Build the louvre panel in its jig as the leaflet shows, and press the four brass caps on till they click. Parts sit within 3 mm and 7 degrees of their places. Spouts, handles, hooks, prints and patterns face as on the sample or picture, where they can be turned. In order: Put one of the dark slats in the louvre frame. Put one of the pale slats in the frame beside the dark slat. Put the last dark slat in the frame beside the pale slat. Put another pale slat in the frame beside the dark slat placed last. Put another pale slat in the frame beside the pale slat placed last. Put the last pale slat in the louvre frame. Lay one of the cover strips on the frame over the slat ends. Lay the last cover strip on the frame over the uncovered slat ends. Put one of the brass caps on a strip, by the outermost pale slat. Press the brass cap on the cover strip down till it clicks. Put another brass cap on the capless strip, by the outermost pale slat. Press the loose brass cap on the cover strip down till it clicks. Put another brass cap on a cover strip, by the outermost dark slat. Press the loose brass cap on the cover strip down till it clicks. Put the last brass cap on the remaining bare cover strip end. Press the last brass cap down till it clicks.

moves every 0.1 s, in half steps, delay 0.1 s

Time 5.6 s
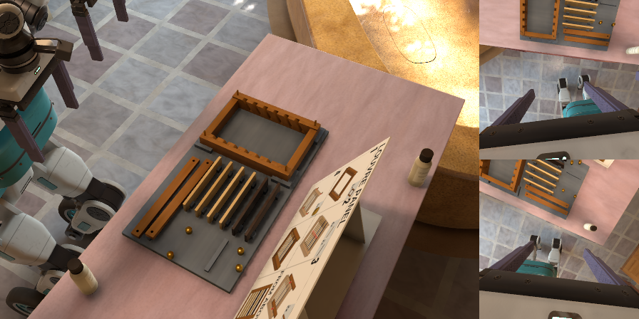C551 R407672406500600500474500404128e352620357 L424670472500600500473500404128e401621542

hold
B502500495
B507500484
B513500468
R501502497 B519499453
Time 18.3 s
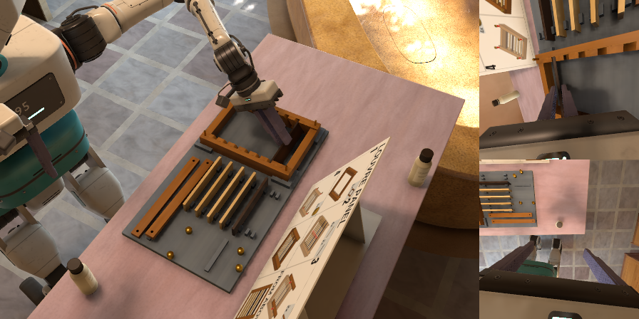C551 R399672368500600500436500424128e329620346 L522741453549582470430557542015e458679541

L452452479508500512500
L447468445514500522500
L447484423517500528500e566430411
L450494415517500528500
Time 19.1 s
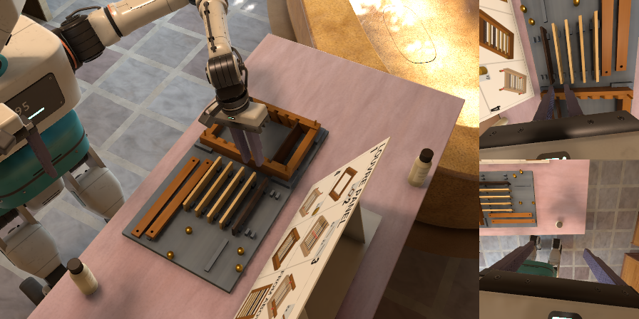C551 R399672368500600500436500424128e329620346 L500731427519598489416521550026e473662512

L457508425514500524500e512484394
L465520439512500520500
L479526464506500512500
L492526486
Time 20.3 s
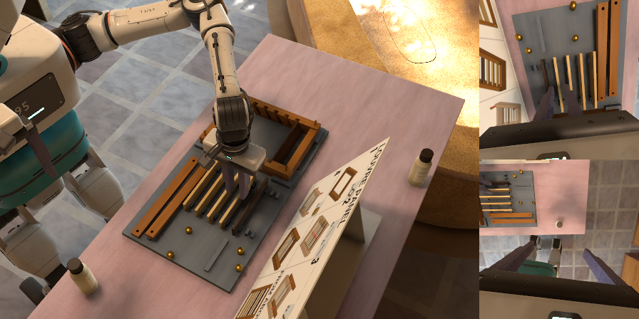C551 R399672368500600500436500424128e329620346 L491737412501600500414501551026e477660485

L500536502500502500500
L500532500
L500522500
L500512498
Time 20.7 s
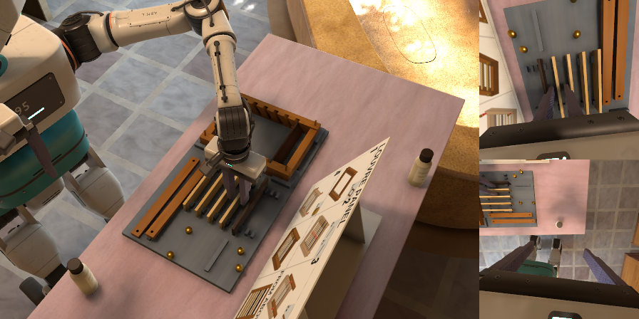C551 R399672368500600500436500424128e329620346 L492744412500600500414500552026e478664485

L500504500
hold
L500500500500500500474
hold
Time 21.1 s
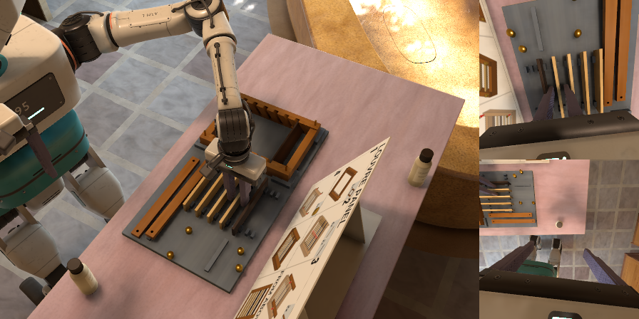C551 R399672368500600500436500424128e329620346 L492745412501600500414501552026e478664485

hold
hold
hold
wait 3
L500486500
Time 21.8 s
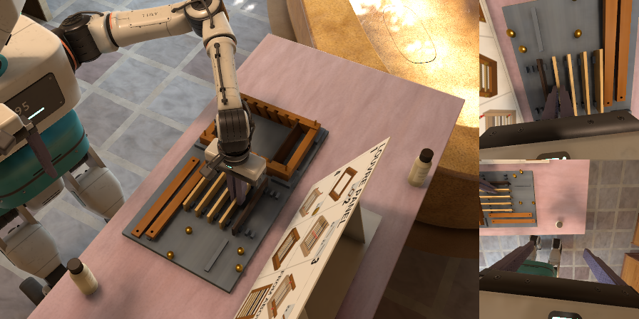C551 R399672368500600500436500424128e329620346 L492745412501600500414501552006e478664485

L500468502e496480502
L502440504e492468510
L504422514498500496500
L513428540492500490500
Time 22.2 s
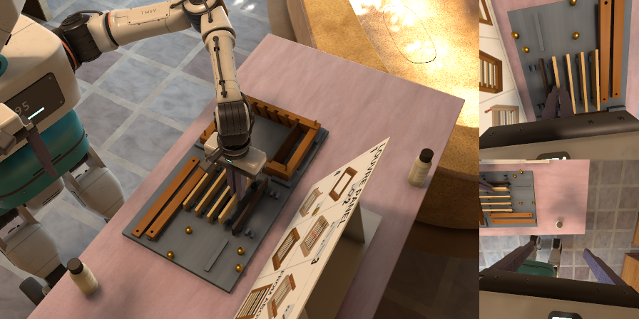C551 R399672368500600500436500424128e329620346 L492738412501600500414501552006e477661485

L523446570486500482500
L530470591480500476500
L532490597480502474500
L530498599480502474500
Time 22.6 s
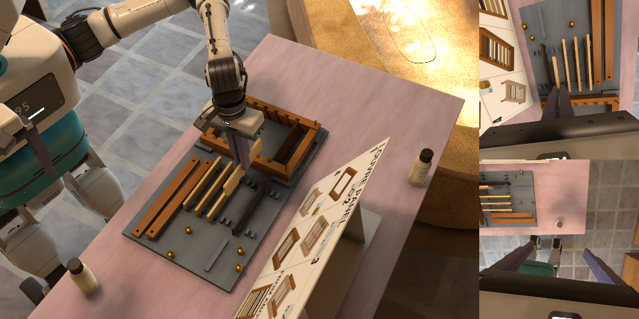C551 R399672368500600500436500423128e329620346 L496726426514598489416518551006e474659507

L530498599480500474500
L530498599478500474500
L532502597480500474500
L532514583484500478500
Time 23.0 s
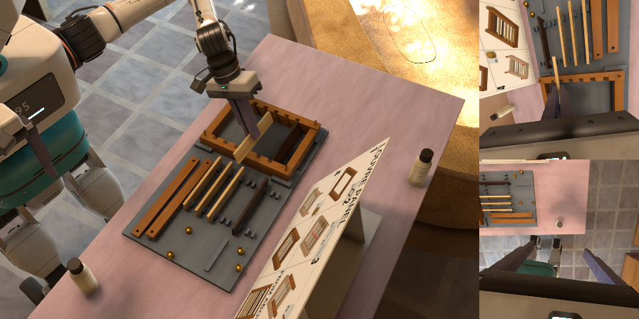C551 R399672368500600500436500424128e329620346 L503725447533590473423543547006e461674537

L529528563486500482500e423568559
L523532532492500490500
L514530508
L506520500
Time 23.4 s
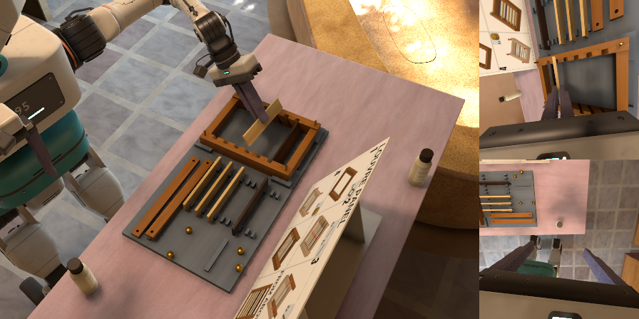C551 R399672368500600500436500424128e329620346 L509730460545581464430558542006e445688551

hold
L500500500
hold
L502502498
L508514494
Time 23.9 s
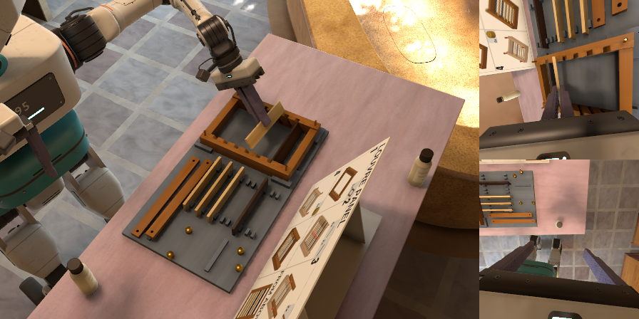C551 R399672368500600500436500424128e329620346 L510732460545582464429557542006e445688551

L514526490500500498500
L516524492
L514516496
L514520494502498498500
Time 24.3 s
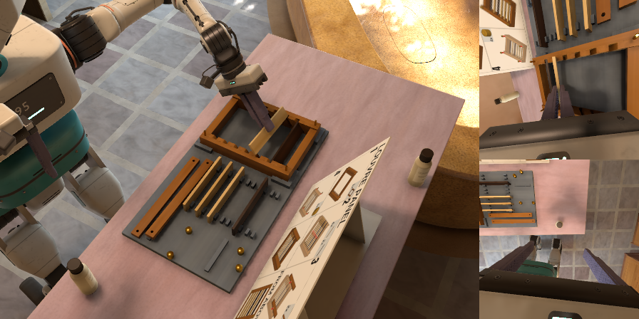C551 R399672368500600500436500424128e329620346 L513736459546581464430558542006e447686549

L516528490506494496500
L518530488508494496500
L516528488506496496500
L510516492
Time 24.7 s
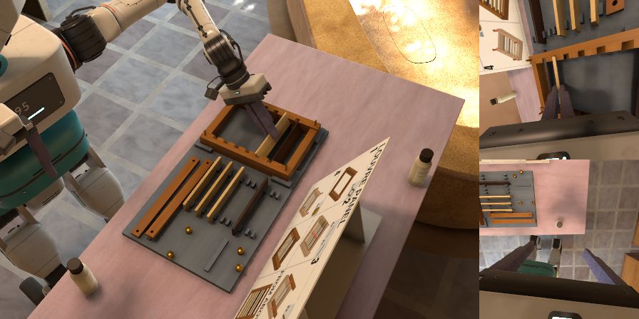C551 R399672368500600500436500424128e329620346 L516742457548582469430557542006e452683546

L502506498
hold
hold
L500500500500500500510
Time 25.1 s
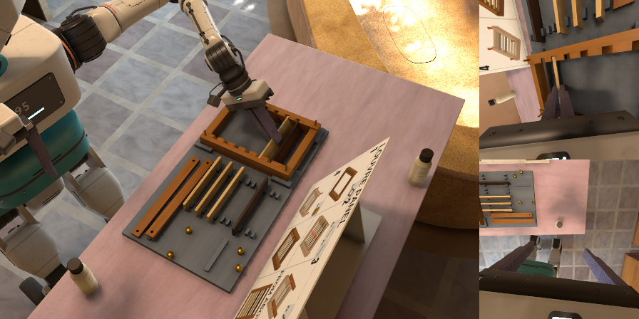C551 R399672368500600500436500424128e329620346 L517744456550581470430558542006e453682545

L500500500500500500509
hold
hold
hold
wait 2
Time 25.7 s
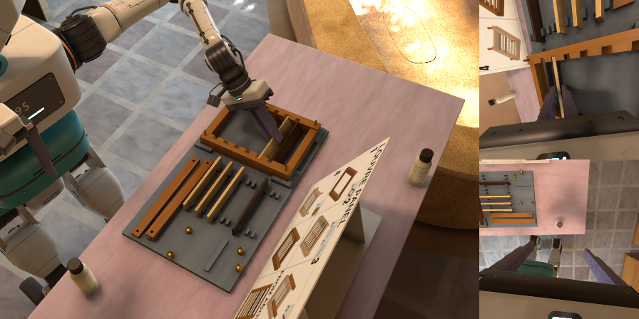C551 R399672368500600500436500424128e329620346 L517744456550581470430558542015e453682545

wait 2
L494490504
L486476508
L472456509502498502500
L460442501504498506511
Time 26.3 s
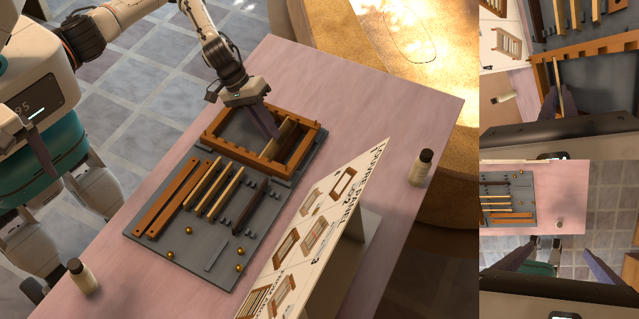C551 R399672368500600500436500424128e329620346 L515741457550582470430558542015e452683546

L463452467508500514500
L469474429514500524500
L476488406517500528500
L478494402517500528500
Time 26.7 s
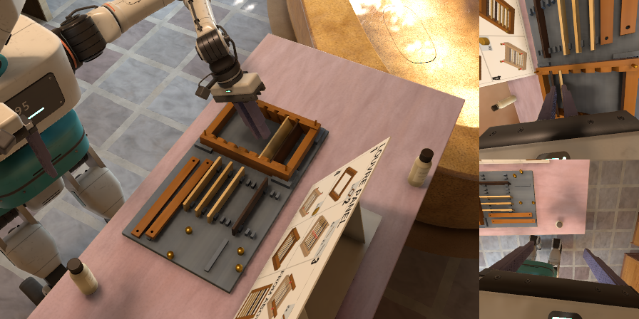C551 R399672368500600500436500424128e329620346 L507732448539589477423545546015e459677539

L480496402515500528500
L480496402515500528500e546446367
L478496400516502526500e533456363
L478496402516502526500
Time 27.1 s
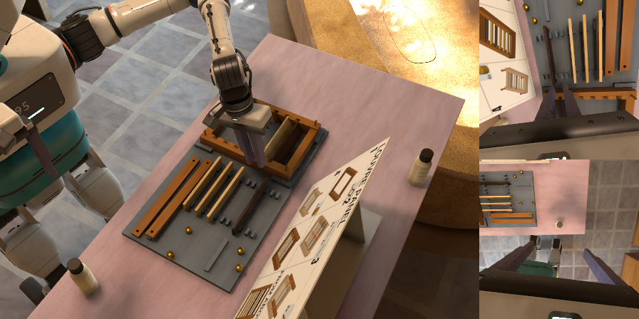C551 R399672368500600500436500424128e329620346 L503731426518598490416521550026e474663510

L482508412514500524500
L485518426510500520500
L491526456506500510500
L496526482502500502500
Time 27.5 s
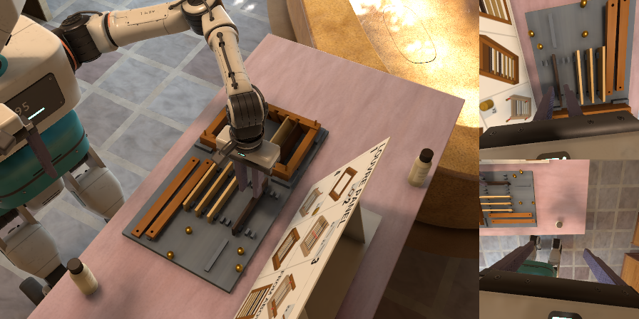C551 R399672368500600500436500424128e329620346 L499733408501600499414501551026e477661482

L502516498
hold
hold
hold
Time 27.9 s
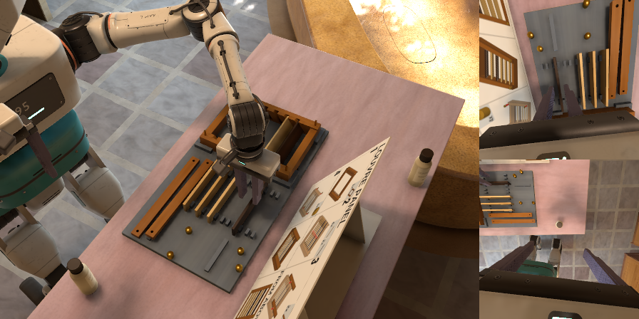C551 R399672368500600500436500424128e329620346 L499736407501600500414501551026e477663479

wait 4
L500508500
L502518502500500502500
L502530502
L500536500e502510496
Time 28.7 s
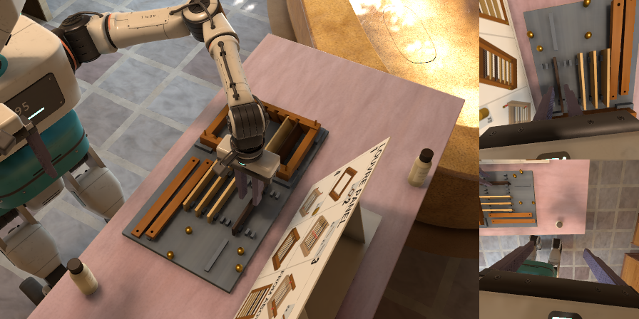C551 R399672368500600500436500424128e329620346 L499738408501600500414501551026e477663479

L500532500
L500522500
L500512500
hold
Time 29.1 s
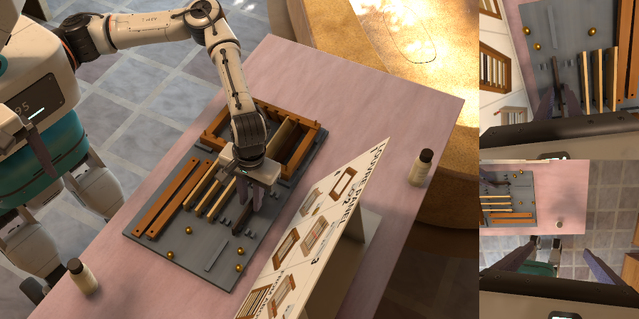C551 R399672368500600500436500424128e329620346 L499745408500600500414500551026e478666479

hold
L500500500500500500474
hold
hold
hold
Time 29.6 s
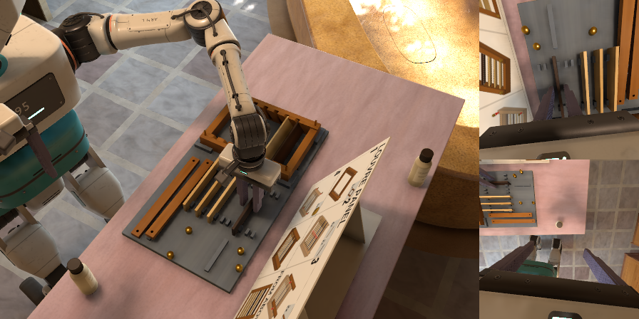C551 R399672368500600500436500424128e329620346 L499745408500600500414500551015e478666479

hold
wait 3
L500486500
L500470500
L500446504
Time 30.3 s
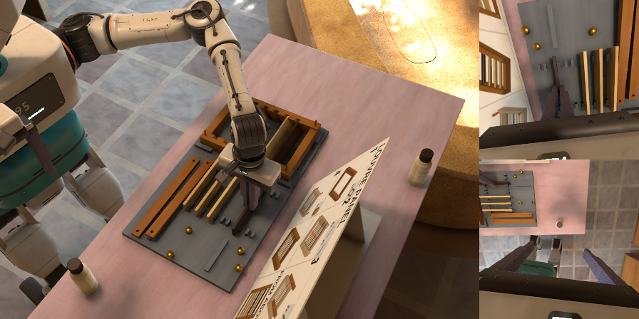C551 R399672368500600500436500424128e329620346 L499744408500600500414500551006e477666479

L500428510498500498500
L501426534494502492500e493464558
L503440564488502484500e492472598
L502466586484500482500e488494628
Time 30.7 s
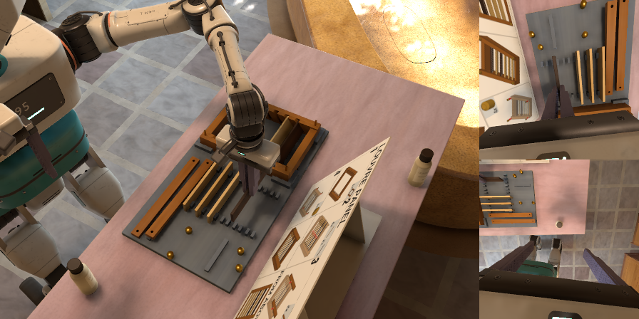C551 R399672367500600500436500424128e329620346 L499730411503600498415504552006e477660485

L504488594484500480500e479518638
L504500596484502478500e467534639
L502500598484502478500e455548635
L500498598482500480500e442562631
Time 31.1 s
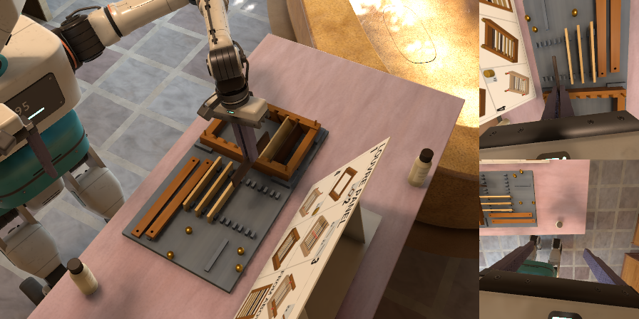C551 R399672368500600500436500424128e329620346 L500726431520597485417525550006e472662515

L502498598482500480500
L502500598484502478500
L502502596484502478500
L507516580486500482500
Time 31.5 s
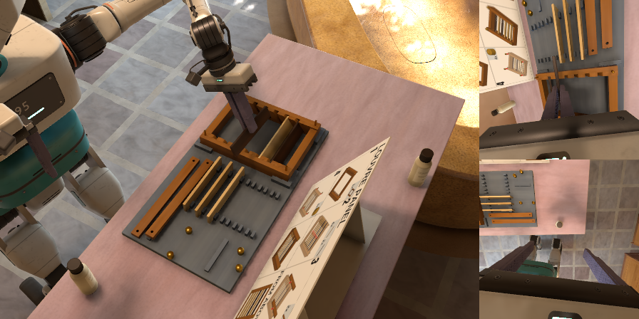C551 R399672368500600500436500424128e329620346 L501725452536589471424545546006e456679543

L513530558490498486500e421566545
L513534530494500492500
L510528506498500498500
L506518500
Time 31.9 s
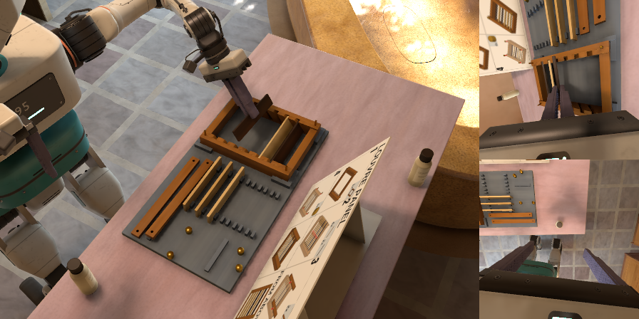C551 R399672368500600500436500424128e329620346 L503730465545581463430558542006e438693554

L502506498
hold
hold
L508514494
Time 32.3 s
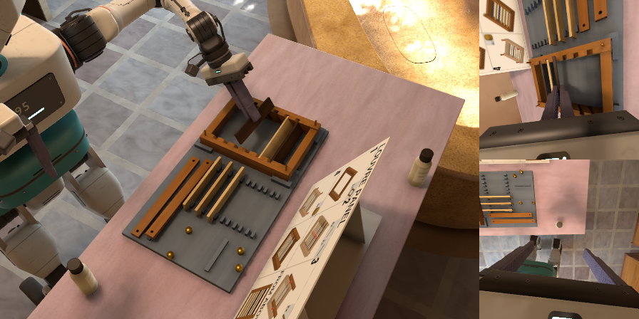C551 R399672368500600500436500424128e329620346 L503732465545582464430557542006e438693554

L516528490
L516526492
L512516496
L512520494502498498500
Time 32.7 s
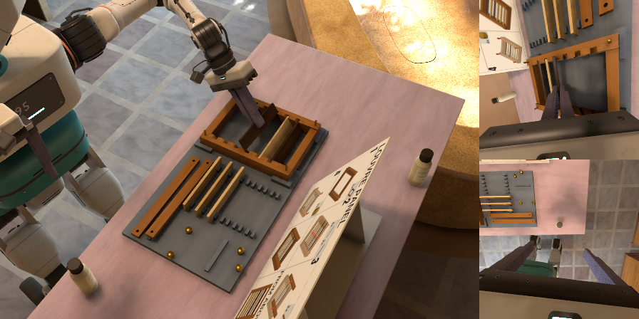C551 R399672368500600500436500424128e329620346 L506737463545582464430557542006e440691553

L516528490506494496500
L518532488508494494500
L516528490506496496500
L510516494502498498500
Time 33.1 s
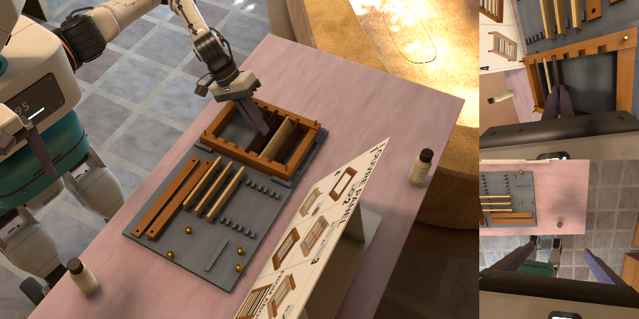C551 R399672368500600500436500424128e329620346 L510743461549582469430558542006e445688551

hold
L500502500
hold
L500502500500500500510
L500500500500500500509
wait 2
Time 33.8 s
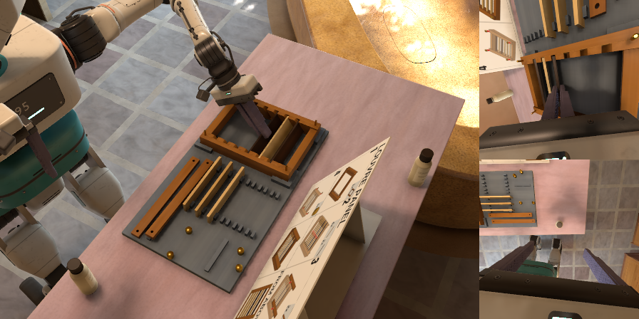C551 R399672368500600500436500424128e329620346 L510744461549582470430558542006e447686550

hold
hold
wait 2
L494490502
L486478506
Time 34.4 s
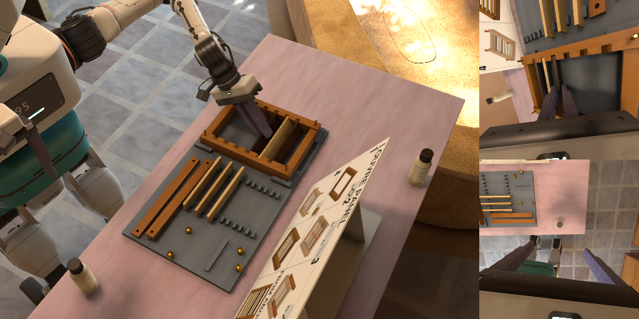C551 R399672368500600500436500424128e329620346 L510744461549582470430558542015e447686550

L472458511502500502500
L462444507502500506511
L456452473504502516500
L455470435505502528500
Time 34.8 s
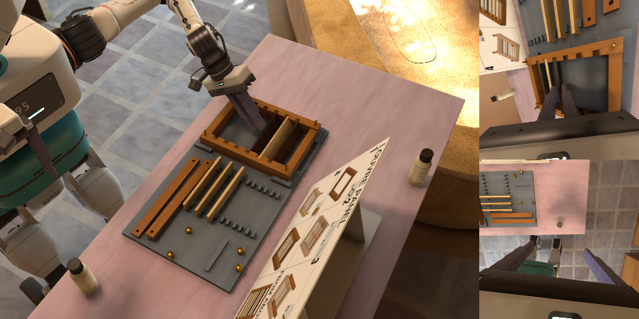C551 R399672368500600500436500424128e329620346 L505736462548583470429556542015e444688551

L460484413507502532500
L464494409507504534500e582422410
L464496409507504534500
L466494409507504534500
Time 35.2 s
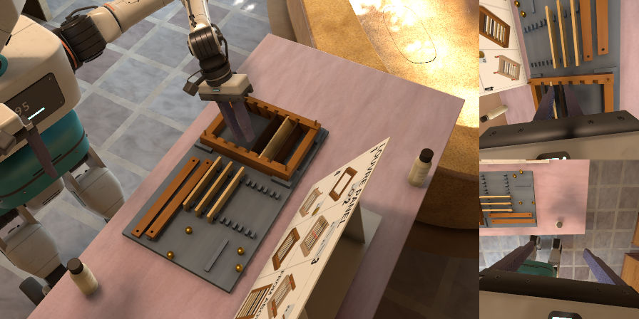C551 R399672368500600500436500424128e329620346 L496732446527593474419536547026e461674536

L464496407507504534500
L466498409505504532500
L468508417503504530500
L473518431504502524500e521490420
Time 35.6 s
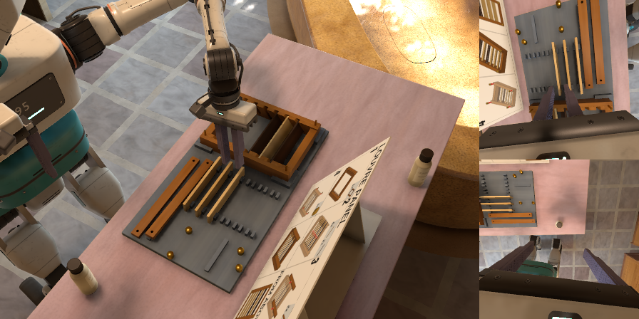C551 R399672368500600500436500424128e329620346 L488731426502598480414512550026e472662513

L483524460502502514500e511496452
L494524486500500506500
L500516498
L500506500
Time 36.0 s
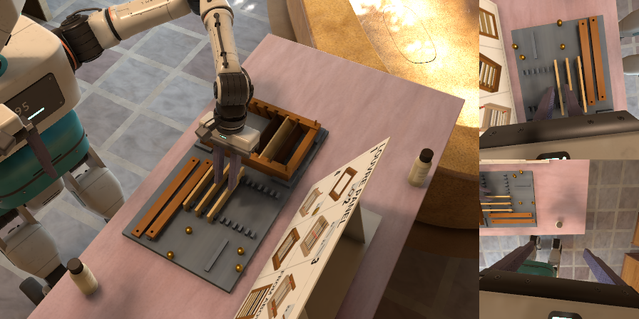C551 R399672368500600500436500424128e329620346 L484735416489598482414500551026e476662501

hold
hold
L502508500
L502518500
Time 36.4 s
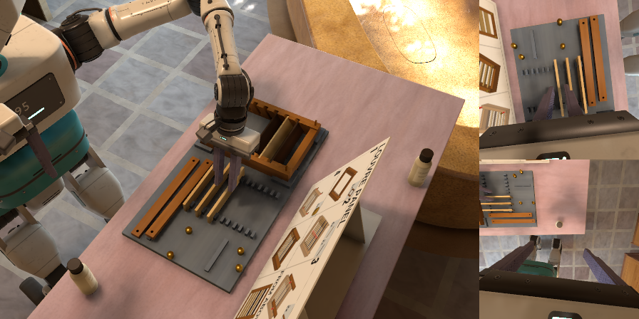C551 R399672368500600500436500424128e329620346 L484736416489598482414500551026e476662501

L500530502500502500500
L500536502
L500532500
L500522500
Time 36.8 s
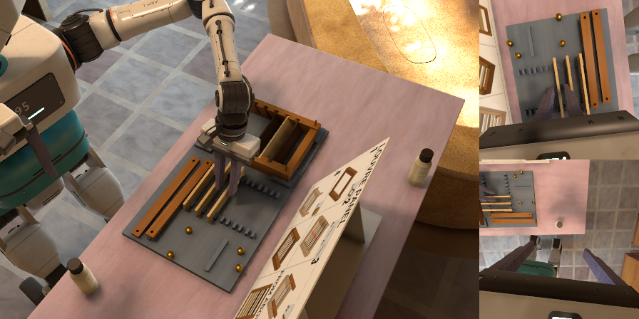C551 R399672368500600500436500424128e329620346 L484742416489598482415500552026e476664501

L500512500
hold
hold
L500498500500500500474
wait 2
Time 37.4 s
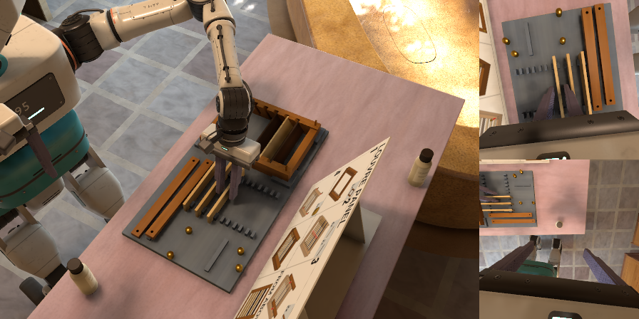C551 R399672368500600500436500424128e329620346 L484745416489598482415500552026e477666501

hold
hold
hold
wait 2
L500486500
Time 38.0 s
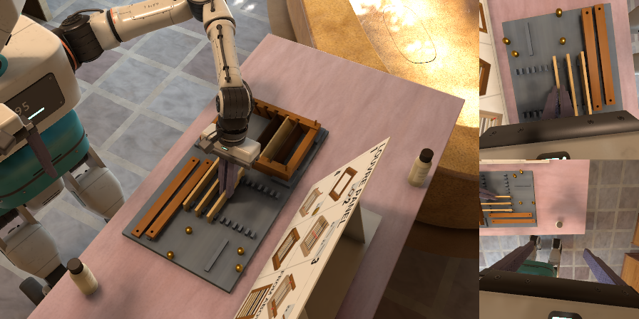C551 R399672368500600500436500424128e329620346 L484745416489598482414500552006e477666501

L500468500
L500440506500500498500e492474512
L504420518498500496500e487472528
L507426546490500488500e479490570
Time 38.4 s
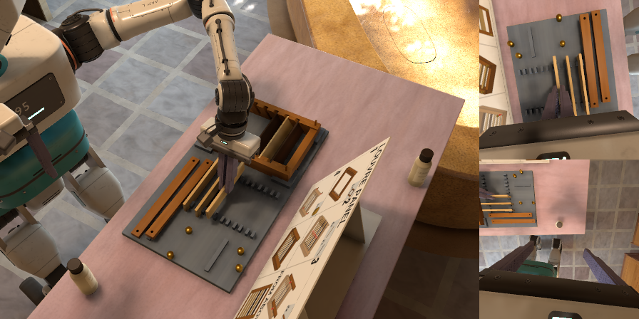C551 R399672368500600500436500424128e329620346 L485738417490598482414501552006e476663502

L513448576484500482500e466514611
L518474596480502478500e450538633
L518492604480502476500e436566633
L516500604480502474500
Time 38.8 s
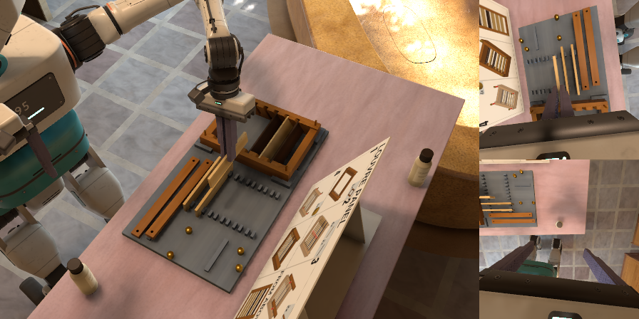C551 R399672368500600500436500423128e329620346 L487726432503596471416518551006e468665524

L518498604480500474500
L518498606480500474500
L518502604482500474500
L520514590484500478500e383592550
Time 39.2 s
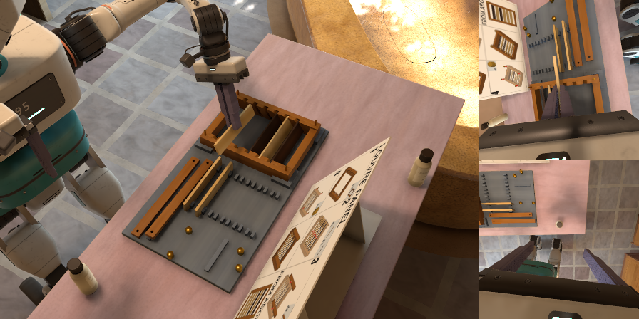C551 R399672368500600500436500424128e329620346 L491725454521587456423542547006e447687550

L521528570486500482500e401574526
L517534536492500490500e442542511
L514530510498500496500
L508518498
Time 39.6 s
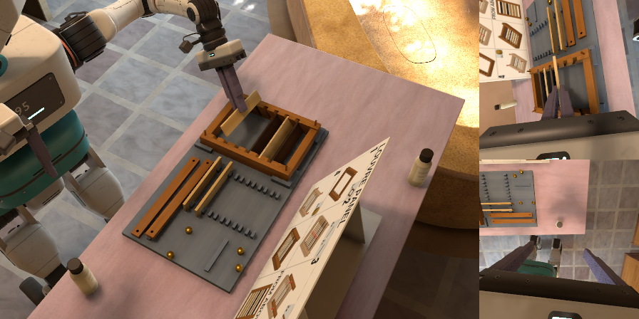C551 R399672368500600500436500424128e329620346 L495730469532578447430557542006e426703557

hold
hold
hold
hold
L510514494
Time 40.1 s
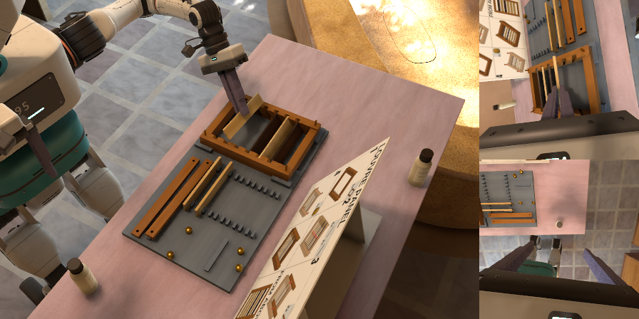C551 R399672368500600500436500424128e329620346 L496732469533578447430558542006e426703557

L518526490
L516524492
L514518496
L514520494504498498500
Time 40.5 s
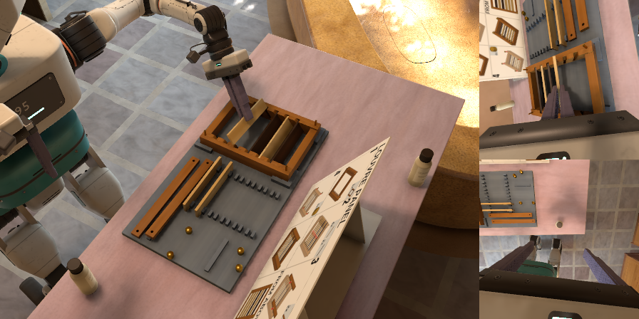C551 R399672368500600500436500424128e329620346 L499736468532579447430557542006e428701557

L516526490506494496500
L518530488506494494500e518492494
L516530490506496496500e518496494
L510518494504498498500
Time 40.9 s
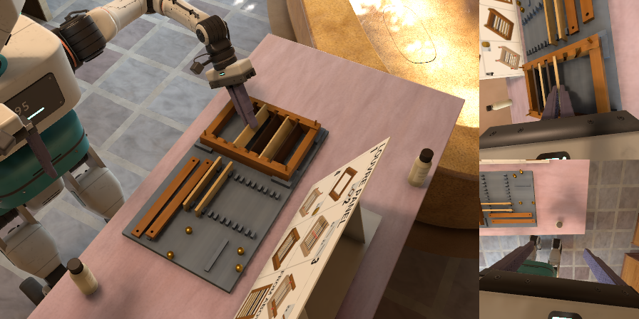C551 R399672368500600500436500424128e329620346 L502741465536579451430558542006e431699556

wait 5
L498500500
hold
hold
L500500500500500500510
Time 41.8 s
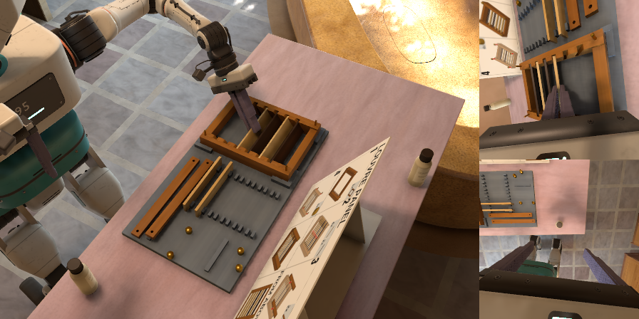C551 R399672368500600500436500424128e329620346 L503744465537580453430558542006e433699556

L500500500500500500509
hold
hold
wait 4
L494490502
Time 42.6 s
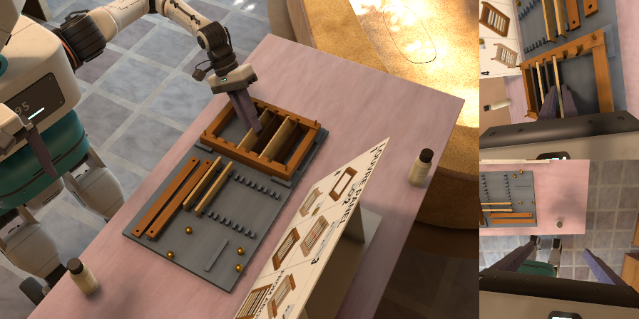C551 R399672368500600500436500424128e329620346 L503744465537580453430558542015e432699556

L486478506
L472458511502500502500
L462446507504500504511
L456452473508500512500
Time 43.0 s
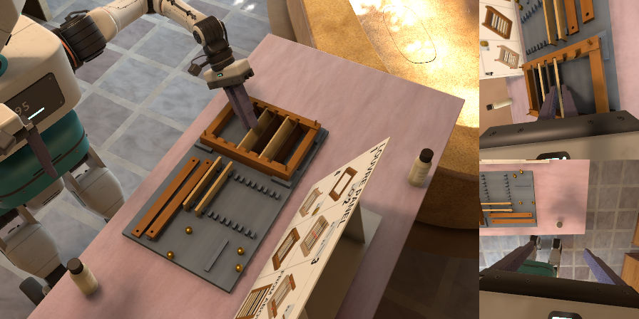C551 R399672368500600500436500424128e329620346 L500739466537580453430557542015e430699556

L455470437512500522500
L460486415515500528500
L462494409517500530500
L464496407517500530500
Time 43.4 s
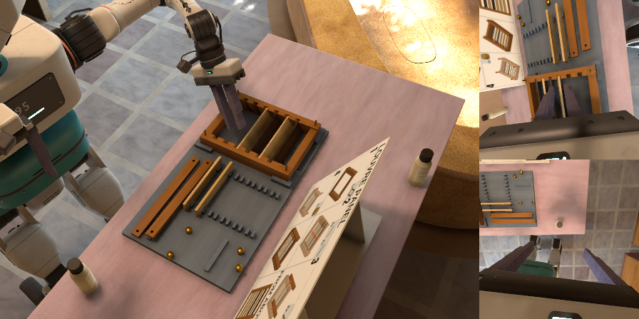C551 R399672368500600500436500424128e329620346 L491731455525588460422543546026e446687550

L464496407517500528500e590404394
L464496407515500528500e572412385
L466496409516500526500
L468508417514502524500
